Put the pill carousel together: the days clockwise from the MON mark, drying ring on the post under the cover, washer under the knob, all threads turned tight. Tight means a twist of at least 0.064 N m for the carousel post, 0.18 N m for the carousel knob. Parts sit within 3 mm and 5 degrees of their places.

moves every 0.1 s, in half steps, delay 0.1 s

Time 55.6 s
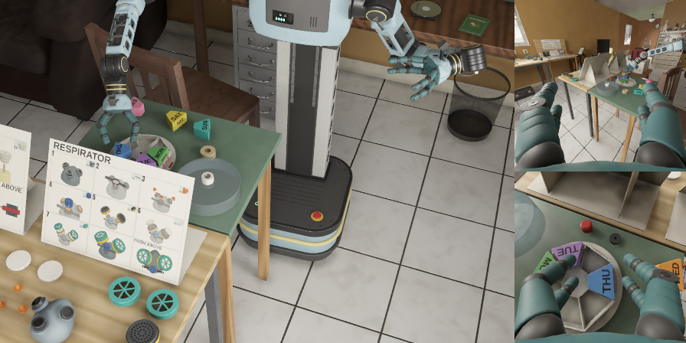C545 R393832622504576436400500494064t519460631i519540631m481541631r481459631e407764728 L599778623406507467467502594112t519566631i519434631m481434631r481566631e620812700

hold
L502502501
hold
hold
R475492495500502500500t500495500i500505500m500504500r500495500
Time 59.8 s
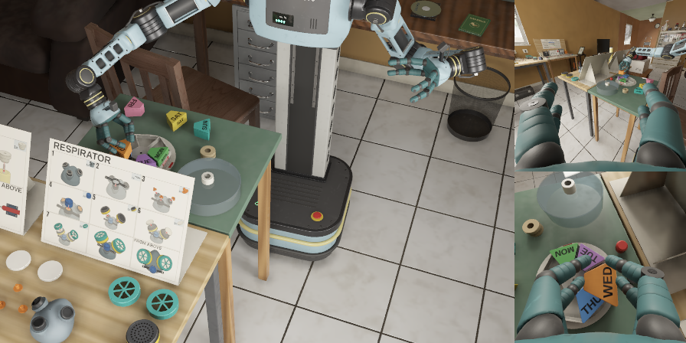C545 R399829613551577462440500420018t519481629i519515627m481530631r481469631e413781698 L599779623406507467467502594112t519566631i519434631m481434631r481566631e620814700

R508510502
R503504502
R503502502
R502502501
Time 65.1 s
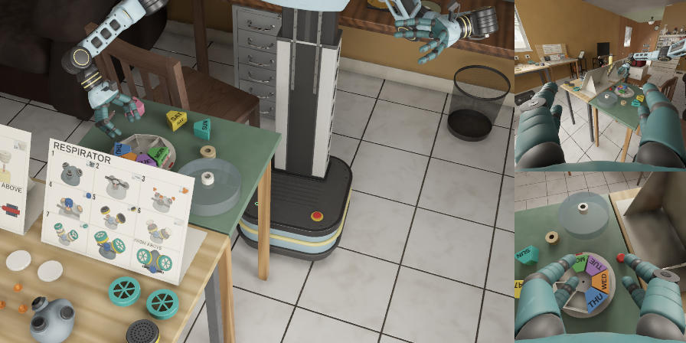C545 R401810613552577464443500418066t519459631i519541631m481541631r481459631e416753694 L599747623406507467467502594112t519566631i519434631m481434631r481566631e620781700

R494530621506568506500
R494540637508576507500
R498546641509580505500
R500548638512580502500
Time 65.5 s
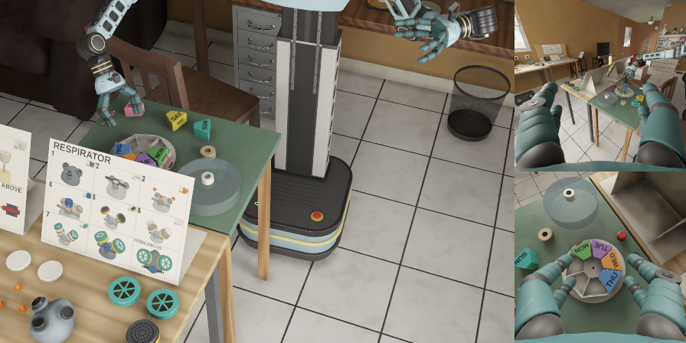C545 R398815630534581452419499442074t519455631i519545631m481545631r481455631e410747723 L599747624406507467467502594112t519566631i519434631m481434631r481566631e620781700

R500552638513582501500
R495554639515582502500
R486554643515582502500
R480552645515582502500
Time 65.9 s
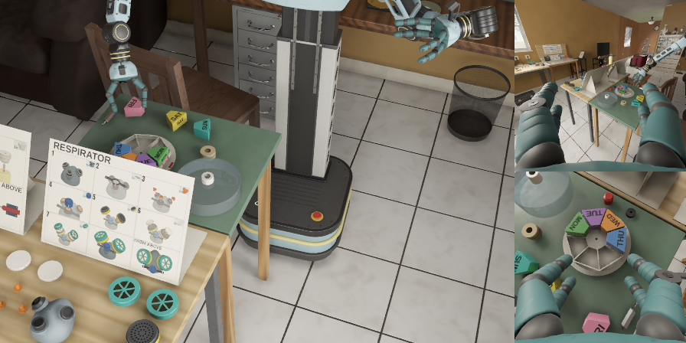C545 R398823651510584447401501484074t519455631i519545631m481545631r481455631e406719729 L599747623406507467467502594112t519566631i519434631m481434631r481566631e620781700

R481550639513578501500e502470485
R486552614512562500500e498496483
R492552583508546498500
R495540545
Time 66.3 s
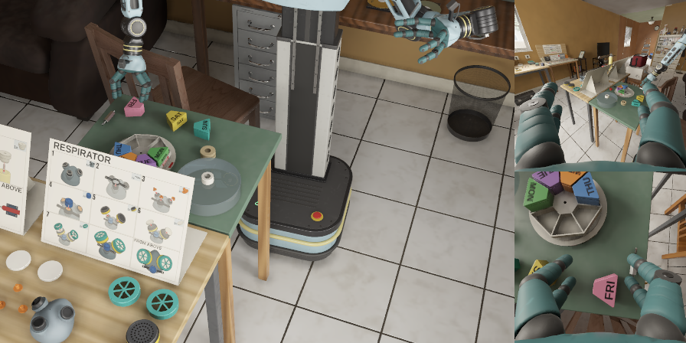C545 R395832674487588454404500527074t519455631i519545631m481545631r481455631e407712727 L599747624406507467467502594112t519566631i519434631m481434631r481566631e620781700

R497522521
R500506509502504501500
R501500503
hold
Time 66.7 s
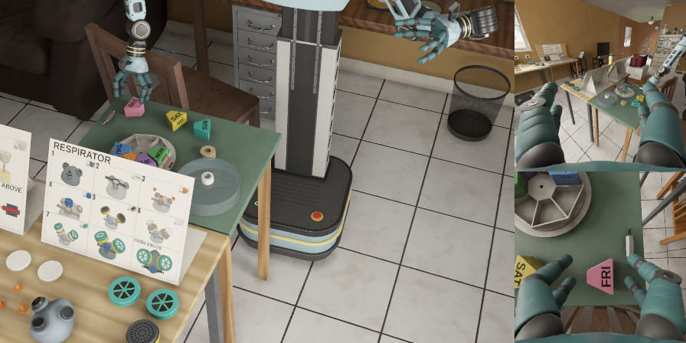C545 R394837679483589457407501537074t519455631i519545631m481545631r481455631e406715727 L599747623406507467467502594112t519566631i519434631m481434631r481566631e620781700

hold
hold
R506498494498498499500
R527494469493494492500
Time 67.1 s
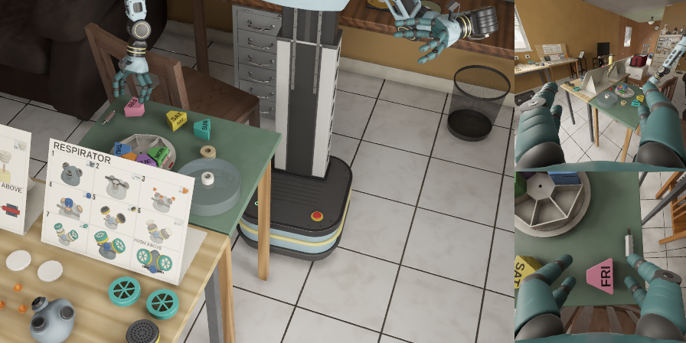C545 R394837679483589458407500538074t519455631i519545631m481545631r481455631e406715727 L599747623406507467467502594112t519566631i519434631m481434631r481566631e620781700

R565484417481482480500
R612460354467468465500
R657422295454448456500
R690370261443430454500
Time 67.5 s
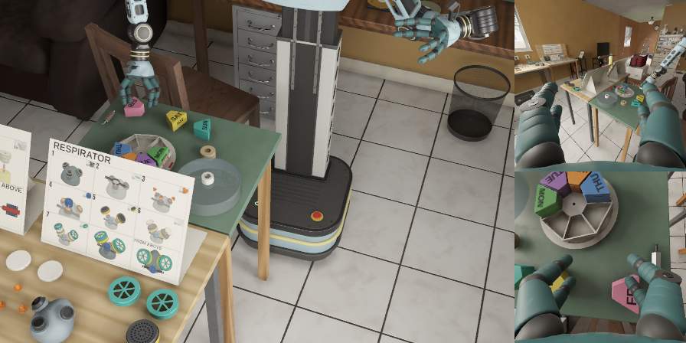C545 R402835669494586450405511530074t519455631i519545631m481545631r481455631e406718729 L599747624406507467467502594112t519566631i519434631m481434631r481566631e620781700

R707316252437412462500
R707270272431402475500
R688244310432400494500
R658244359436406512500
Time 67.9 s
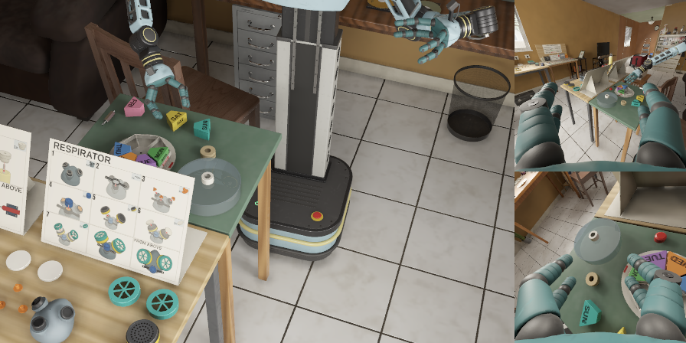C545 R438805626542560433410534473074t519455631i519545631m481545631r481455631e407733731 L599747623406507467467502594112t519566631i519434631m481434631r481566631e620781700

R622268406443420523500e516582422
R588308442452438528500e516560424
R557358468464458523500e515542437
R532410484477476517500e509524459
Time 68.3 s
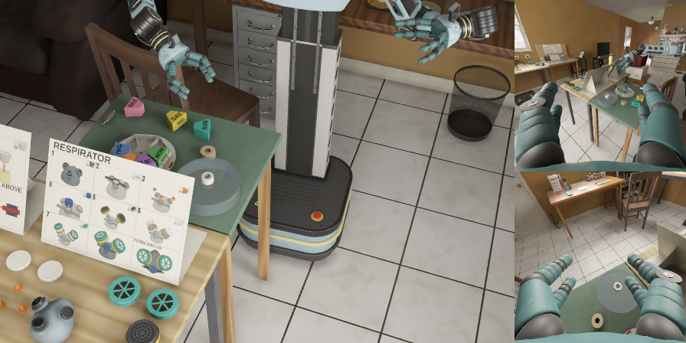C545 R458769610564548440428509431074t519455631i519545631m481545631r481455631e409746720 L599747623406507467467502594112t519566631i519434631m481434631r481566631e620781700

hold
hold
hold
hold
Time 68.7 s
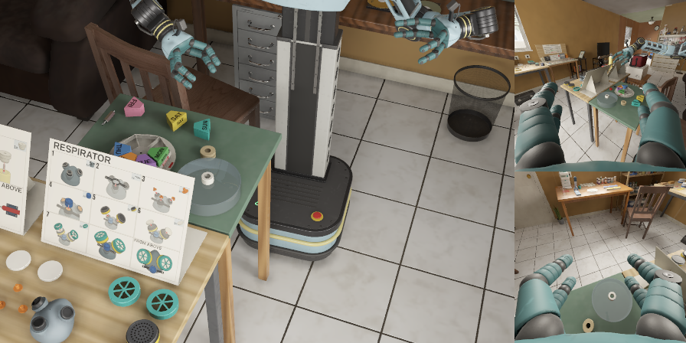C545 R460761609566548441433500425074t519455631i519545631m481545631r481455631e410749715 L599747623406507467467502594112t519566631i519434631m481434631r481566631e620781700

hold
R484508521502508504500
R465522542506520506500
R444546567510532510500
R437566579514536512500
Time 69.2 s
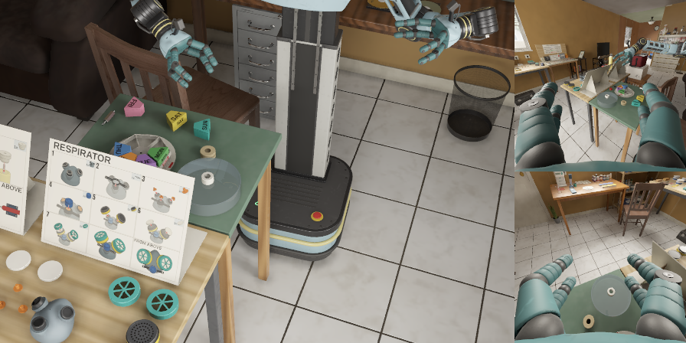C545 R457763612561550438429500430074t519455631i519545631m481545631r481455631e409747719 L599747623406507467467502594112t519566631i519434631m481434631r481566631e620781700

R432584588518540513500e492272560
R426596591520544514500
R413602593522548515500
R402602596523552513500
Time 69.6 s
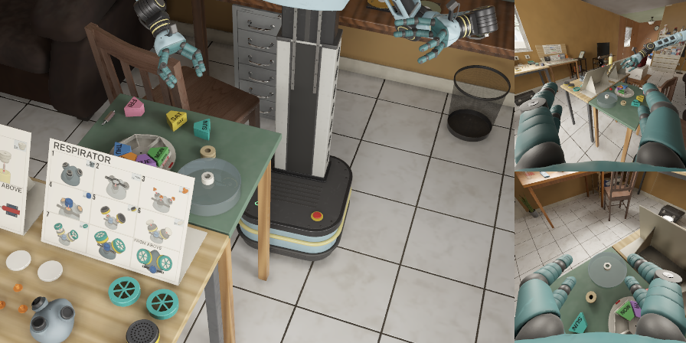C545 R446777625543559432415501447074t519455631i519545631m481545631r481455631e407716730 L599747624406507467467502594112t519566631i519434631m481434631r481566631e620781700

R404602600524550511500
R406602601525550509500
R409602600526548508500
R409602596527548506500
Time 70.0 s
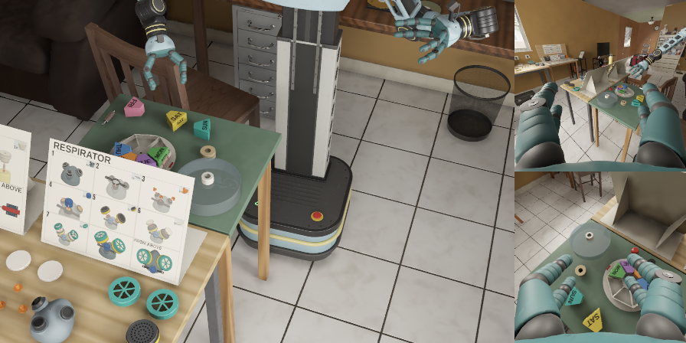C545 R430794641520569431404501473074t519455631i519545631m481545631r481455631e410702733 L599747624406507467467502594112t519566631i519434631m481434631r481566631e620781700

R410602594525548505500
R410602594526548503500
R409602596527548501500
R408602597526548499500
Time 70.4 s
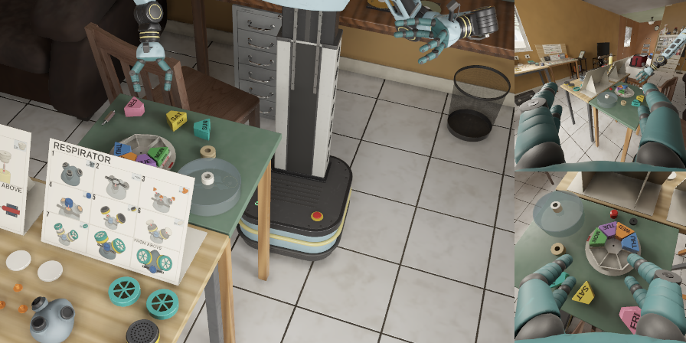C545 R415810656501579438400501500074t519455631i519545631m481545631r481455631e410701729 L599747623406507467467502594112t519566631i519434631m481434631r481566631e620781700

R409602596524548498500
R411600592523546497500
R427596580521540496500
R444588563516532495500
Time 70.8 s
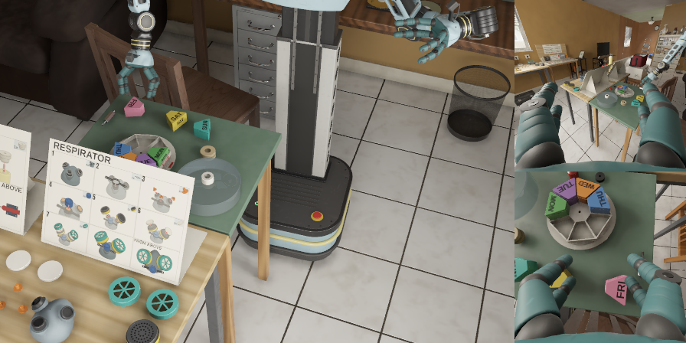C545 R400827672488586451403501526074t519455631i519545631m481545631r481455631e408707727 L599747624406507467467502594112t519566631i519434631m481434631r481566631e620781700

R467564539
R484536521505510498500
R496512507502504501500
hold
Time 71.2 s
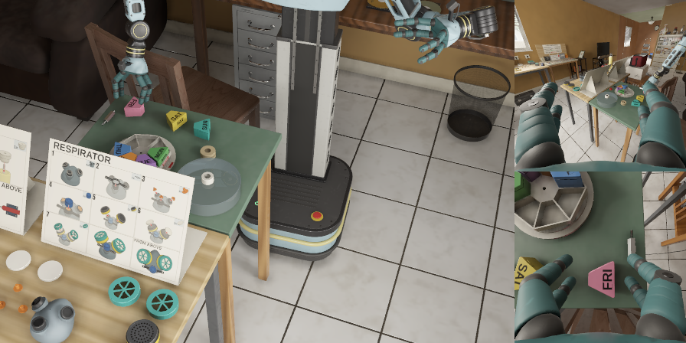C545 R394837678484589457407501536074t519455631i519545631m481545631r481455631e406716728 L599747624406507467467502594112t519566631i519434631m481434631r481566631e620781700

hold
R502500501
R505500498498500499500
R527494469493496492500
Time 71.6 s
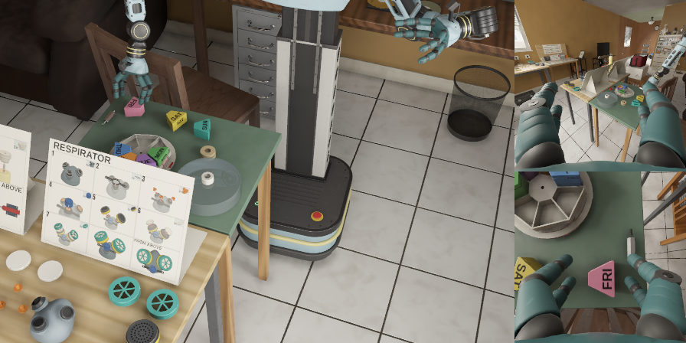C545 R394837678484589457407501537074t519455631i519545631m481545631r481455631e406716728 L599747623406507467467502594112t519566631i519434631m481434631r481566631e620781700

R572476414481486478500e499508502
R629442345467474461500e499524502
R684392289453458448500
R717330262446442444500e502550517 Le500500500
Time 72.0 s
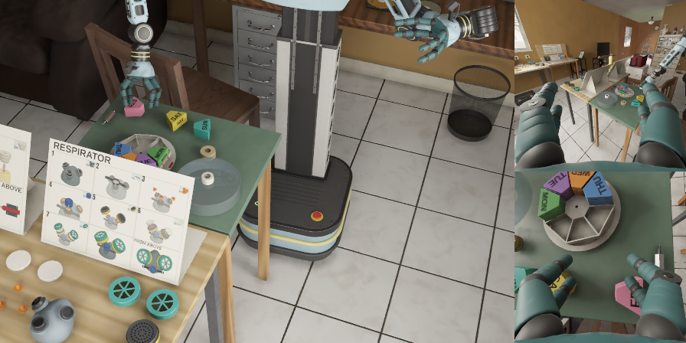C545 R407832663499585447406517528074t519455631i519545631m481545631r481455631e406718728 L599747624406507467467502594112t519566631i519434631m481434631r481566631e620781700

R722270269443430454500
R693228306446428478500
R638212353450438506500e508584523
R571216398453462531500e512584511
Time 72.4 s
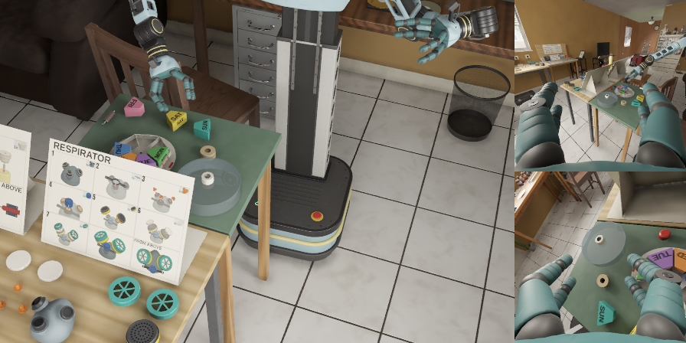C545 R438802630536565433409541490074t519455631i519545631m481545631r481455631e406724730 L599747623406507467467502594112t519566631i519434631m481434631r481566631e620781700

R510234434457490544500e512580511
R462260462457516547500e513572505
R435296484461532540500e512558502
R435344498467536530500e510542499
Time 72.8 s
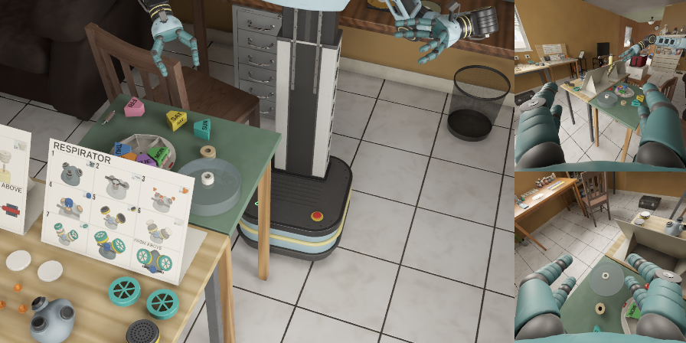C545 R444755615531555422405513472074t519455631i519545631m481545631r481455631e408736731 L599747623406507467467502594112t519566631i519434631m481434631r481566631e620781700

R451400505479528518500e507528499
hold
hold
hold
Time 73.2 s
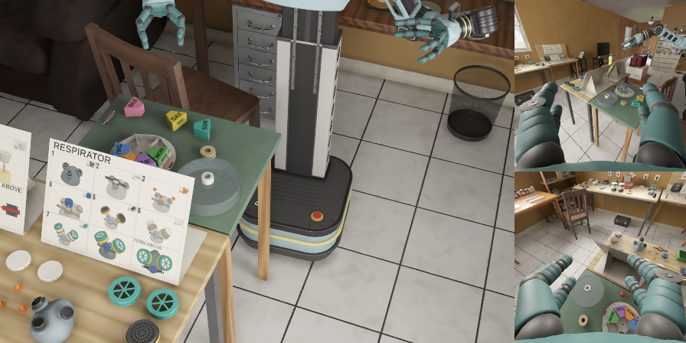C545 R436739615514548413401500485074t519455631i519545631m481545631r481455631e409741731 L599747623406507467467502594112t519566631i519434631m481434631r481566631e620781700

hold
hold
R491514520504504500500
R478534538509508500500
R464570560515514502500
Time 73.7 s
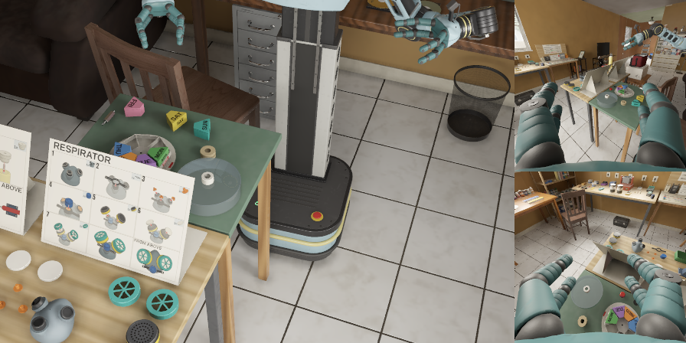C545 R436738615513547413401500485074t519455631i519545631m481545631r481455631e410742731 L599747623406507467467502594112t519566631i519434631m481434631r481566631e620781700

R454600573520518502500
R448622581524520502500
R445632586527522501500e575564579
R444634588527522501500e576546582
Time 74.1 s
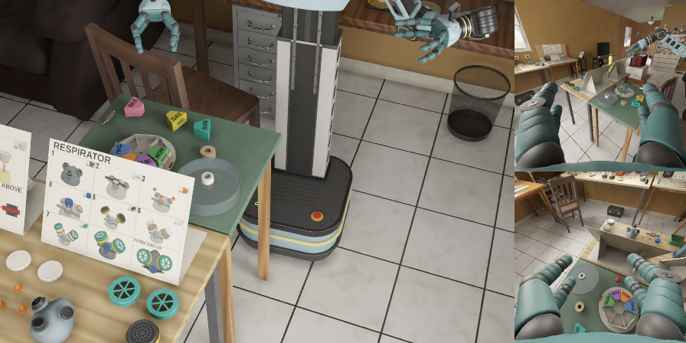C545 R430750624507554416400500492074t519455631i519545631m481545631r481455631e418757739 L599747623406507467467502594112t519566631i519434631m481434631r481566631e620781700

R444634588527522501500
R444634588527522501500
R444634588528522500500
R444636588527522497500
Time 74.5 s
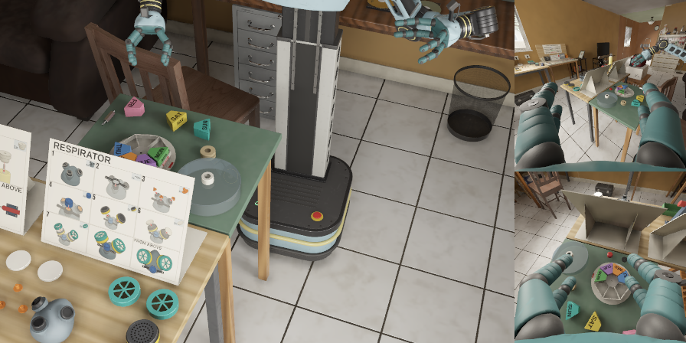C545 R420774640496566425400500505074t519455631i519545631m481545631r481455631e431764752 L599747624406507467467502594112t519566631i519434631m481434631r481566631e620781700

R444634588527522497500e552498550
R444634588527522497500e544494541
R442634587527522497500e534494533
R442634587525520496500e528498523
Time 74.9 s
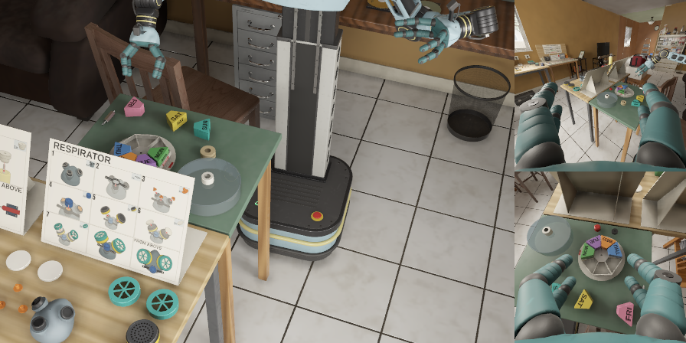C545 R410796654489576436402501517074t519455631i519545631m481545631r481455631e441764761 L599747624406507467467502594112t519566631i519434631m481434631r481566631e620781700

R443632585524520495500e522500515
R445632586524520495500e515504506
R447628582524520495500e508506498
R454616568519518495500e503512490
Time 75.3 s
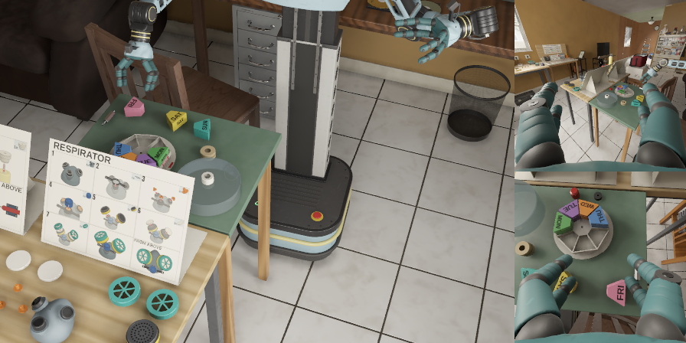C545 R401818668485584448404501528074t519455631i519545631m481545631r481455631e445764764 L599747624406507467467502594112t519566631i519434631m481434631r481566631e620781700

R467598550514514496500e501514487
R482566529508508498500
R492534514
hold
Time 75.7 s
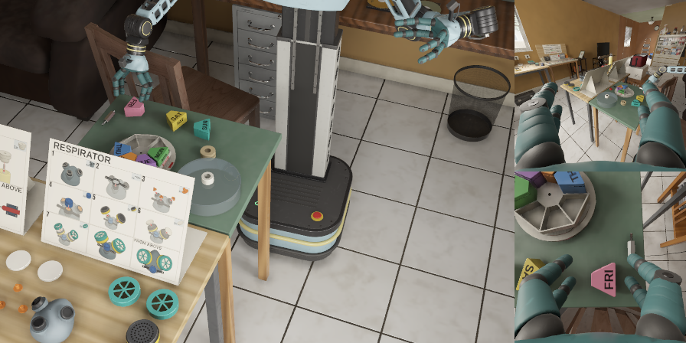C545 R395835678484589456407501536074t519455631i519545631m481545631r481455631e445766762 L599747624406507467467502594112t519566631i519434631m481434631r481566631e620781700

hold
hold
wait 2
R499500497
hold
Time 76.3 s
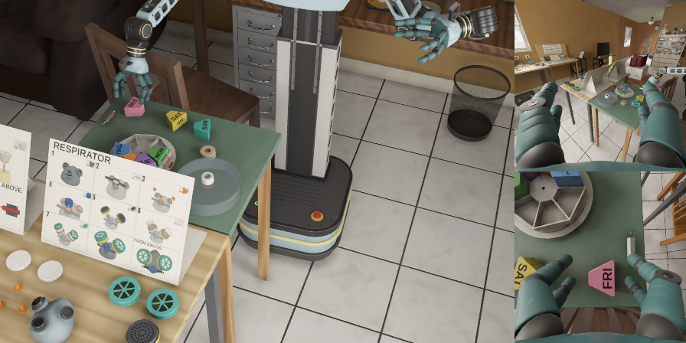C545 R394837678483589457407500537074t519455631i519545631m481545631r481455631e445766762 L599747624406507467467502594112t519566631i519434631m481434631r481566631e620781700

hold
hold
R500500500
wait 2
R499518502502500501500t500512500i500489500m500489500r500512500
R498534503
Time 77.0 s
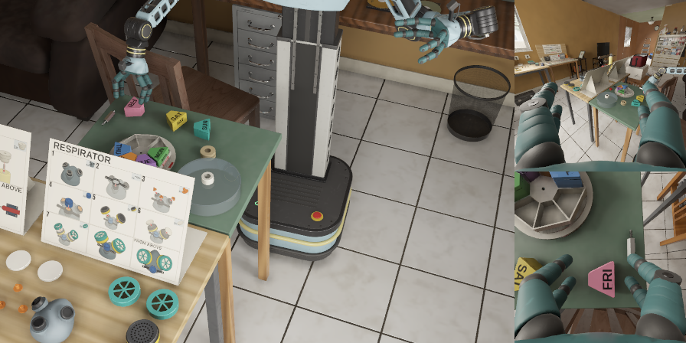C545 R394837678483589457407500537074t519455631i519545631m481545631r481455631e445767762 L599747624406507467467502594112t519566631i519434631m481434631r481566631e620781700

R498548503t500512500i500489500m500489500r500512500
R498550503502500501500t500512500i500488500m500488500r500512500
R501536503t500510500i500488500m500488500r500511500
R501520503t500503499i500495499m500495499r500505499
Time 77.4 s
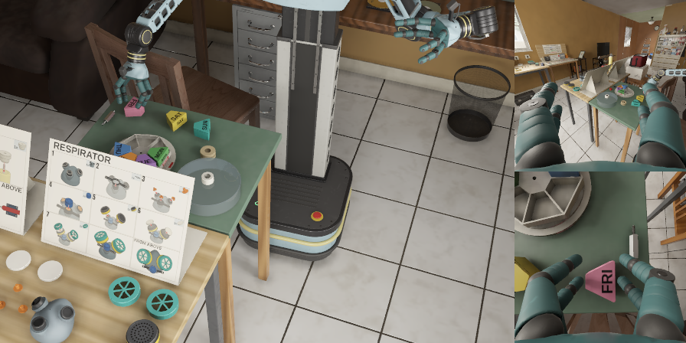C545 R394843678483589458407500537046t519470631i519532632m481532631r481468631e445769760 L599747624406507467467502594112t519566631i519434631m481434631r481566631e620781700

Rt500503499i500493498m500490498r500510498
Rt500503498i500493497m500488497r500512497
Rt500504499i500493498m500487497r500513497
R501498498t500504499i500494498m500486497r500515497
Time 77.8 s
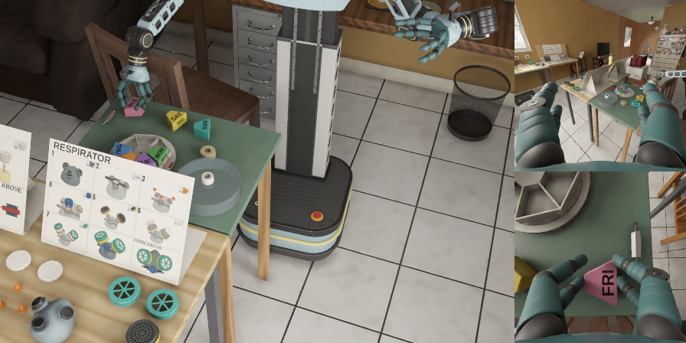C545 R394845678483589458407499537030t519476630i519523630m481531631r481470631e445769759 L599747624406507467467502594112t519566631i519434631m481434631r481566631e620781700

R501478487500504500500i500495499m500485497r500516497
R503456467500508500500t500503499i500496499m500483496r500517496
R501446429500520500500i500496499m500482496r500518496
R503450394500528500500
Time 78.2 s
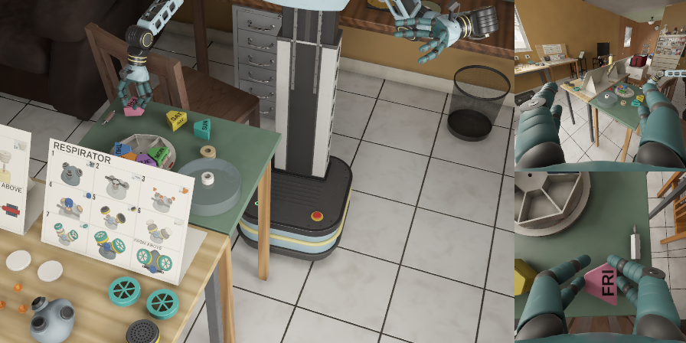C545 R394843677482589459408499538020t519480629i519517628m481531631r481470631e445770759 L599747624406507467467502594112t519566631i519434631m481434631r481566631e620781700

R505458365500536500500t500501500
R505464353500540500500e482556382
R506464352499540502500
R505468358499540502500
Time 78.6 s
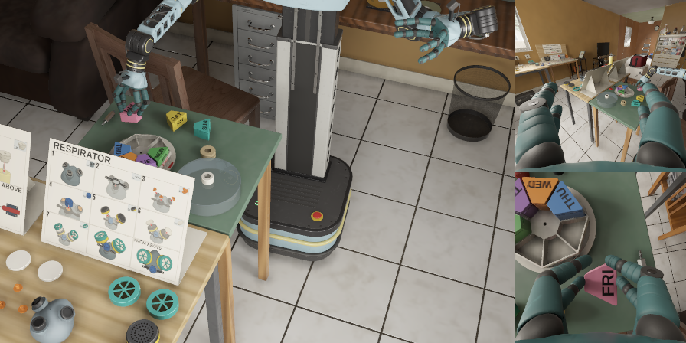C545 R394836658476590463416499554016t519482629i519514628m481531631r481470631e443778745 L599747624406507467467502594112t519566631i519434631m481434631r481566631e620781700

R505474377499534502500
R505484402497528501500
R505494438
R502500471
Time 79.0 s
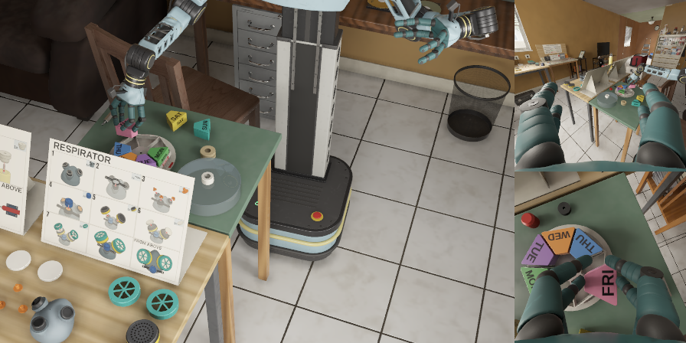C545 R394832637468589469428499570016t519482629i519514627m481531631r481470631e442783725 L599747623406507467467502594112t519566631i519434631m481434631r481566631e620781700

R499504493
R499504502500500500500
hold
R502502501
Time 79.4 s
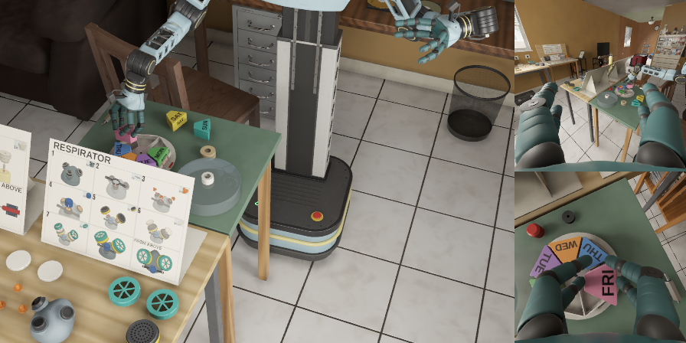C545 R394832633467589469431500572016t519482629i519514627m481531631r481470631e443784720 L599747623406507467467502594112t519566631i519434631m481434631r481566631e620781700

hold
hold
hold
hold
hold
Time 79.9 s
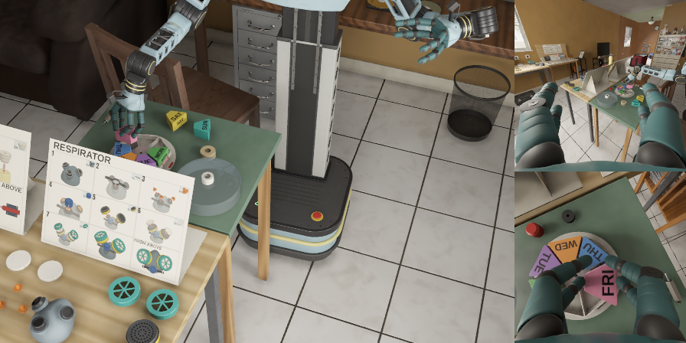C545 R395833633467589469431499572016t519482629i519514627m481531631r481470631e443784720 L599747623406507467467502594112t519566631i519434631m481434631r481566631e620781700

R500498504 L501500503
hold
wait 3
R501516503500502500500
R499534502
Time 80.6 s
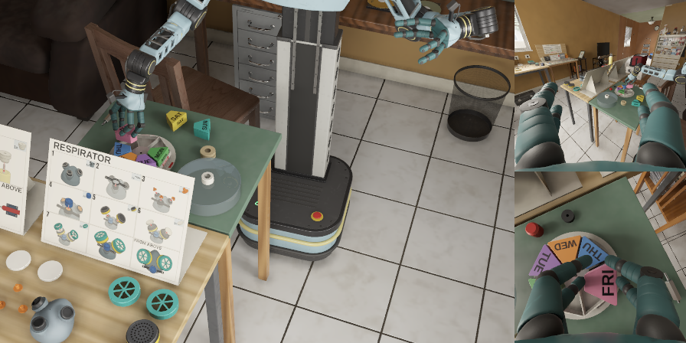C545 R395832633467589469431499572016t519482629i519514627m481531631r481470631e443784721 L599747623406507467467502594112t519566631i519434631m481434631r481566631e620781700

R499548502
R499548502e504502498
R501540503
R501528503
